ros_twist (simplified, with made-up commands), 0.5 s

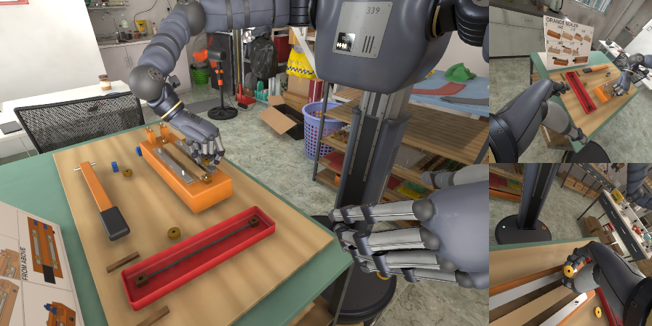R 498 -132 96, 0 -1 -100, -68 73 0, 19, tips 15 29 124, 24 64 125, 6 63 125, -10 40 63, -21 39 57. L 518 298 255, -36 -74 -57, -93 31 18, 96, tips 15 12 123, 21 -106 124, 4 -106 125, -13 -107 122, -28 -104 102. Base. Camera 766 371 441, -51 -67 -54, -78 63 -3

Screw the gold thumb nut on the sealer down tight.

right_twist: {linear: {x: 0.000, y: -0.001, z: -0.001}, angular: {x: 0.00, y: 0.00, z: -1.74}}
right_gripper: {position: 0.004}
right_thumb: {thumb_x: 0.002, thumb_y: 0.000, thumb_z: -0.001}
right_index: {index_x: 0.000, index_y: -0.002, index_z: 0.000}
right_middle: {middle_x: 0.000, middle_y: -0.003, middle_z: 0.000}
right_ring: {ring_x: 0.000, ring_y: 0.001, ring_z: -0.009}
right_little: {little_x: -0.001, little_y: 0.002, little_z: -0.007}
left_twist: {linear: {x: 0.000, y: 0.000, z: 0.000}, angular: {x: 0.00, y: 0.00, z: 0.00}}
left_gripper: {position: 0.096}
left_thumb: {thumb_x: 0.000, thumb_y: 0.000, thumb_z: 0.000}
left_index: {index_x: 0.000, index_y: 0.000, index_z: 0.000}
left_middle: {middle_x: 0.000, middle_y: 0.000, middle_z: 0.000}
left_ring: {ring_x: 0.000, ring_y: 0.000, ring_z: 0.000}
left_little: {little_x: 0.000, little_y: 0.000, little_z: 0.000}
cmd_vel: {linear: {x: 0.000, y: 0.000}, angular: {z: 0.000}}
